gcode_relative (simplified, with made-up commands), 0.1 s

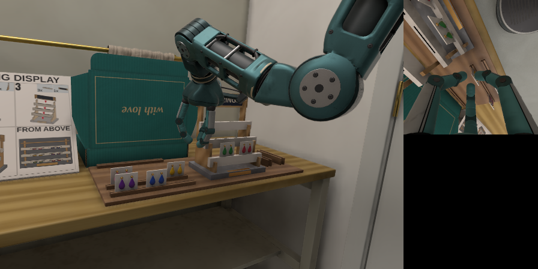R 485 123 120, 19 1 -98, -58 81 -10, 19, tips 0 -17 152, 15 9 153, -16 9 152. Base. Camera -99 390 254, 89 -42 -19, -42 -90 6

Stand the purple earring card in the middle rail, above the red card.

G91 G1 X-5.1 Y21.9 Z-3.0 A0.0 B0.9 C0.2 S18.7
